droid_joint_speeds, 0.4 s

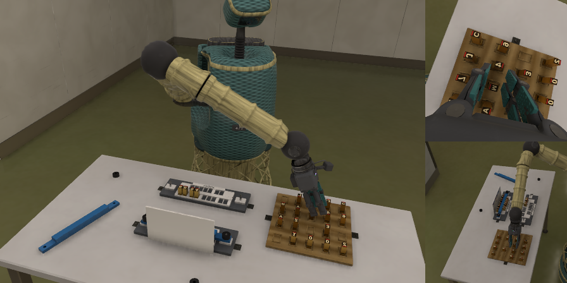R joints 124 11 57 103 120 37 2, 688 208 944, 13 41 -90, 95 -30 0, 34. Torso joints 543. Base. Camera 1622 -180 1703, -87 4 -49, 3 100 2

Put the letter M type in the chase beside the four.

[0.00, -0.01, -0.01, 0.01, -0.02, -0.02, 0.01, 0.70, 0.000, 0.000, 0.000, 0.000]
